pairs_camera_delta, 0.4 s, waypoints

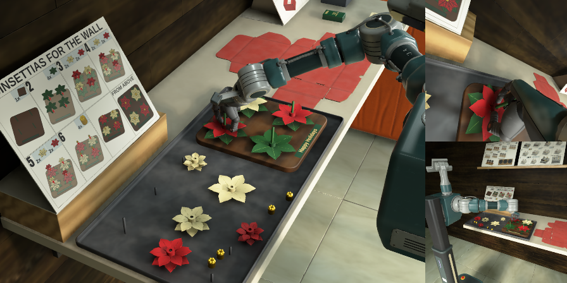R 36 -41 1592, 1 80 60, -54 -50 68, 10, tips 18 29 107, 18 63 108, 7 45 63, -10 42 57, -23 41 52. Base. Camera 955, -1 -80 -60

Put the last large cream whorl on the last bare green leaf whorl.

position x=-1 y=-13 z=-10 grip=+4 thumb thumb_x=-1 thumb_y=-3 thumb_z=+0 index index_x=-1 index_y=+5 index_z=-1 middle middle_x=-1 middle_y=+0 middle_z=+8 ring ring_x=+0 ring_y=-1 ring_z=+4 little little_x=+2 little_y=-1 little_z=+4 | base forward=+0 left=+0 turn_left=+0.0
